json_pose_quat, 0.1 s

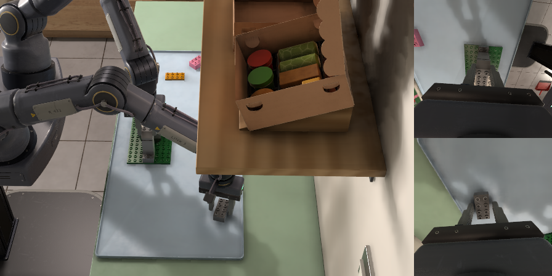R 650 -267 26, 0 0 -100, -97 25 0, 43. L 436 -62 111, -1 0 -100, -100 0 1, 30. Base. Camera 646 -1363 1449, -2 69 -72, 100 2 -1
{"right": {"position": [0.650, -0.267, 0.026], "rotation": [0.002, -0.610, 0.792, 0.001], "gripper": 0.043}, "left": {"position": [0.436, -0.062, 0.111], "rotation": [0.001, 0.708, -0.706, -0.003], "gripper": 0.030}, "base": [0.000, 0.000, 0.000]}

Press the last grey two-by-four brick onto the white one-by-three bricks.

{"right": {"rotation": [0.001, -0.611, 0.792, 0.002], "gripper": 0.003}, "left": {"position": [0.436, -0.062, 0.105], "gripper": 0.000}}
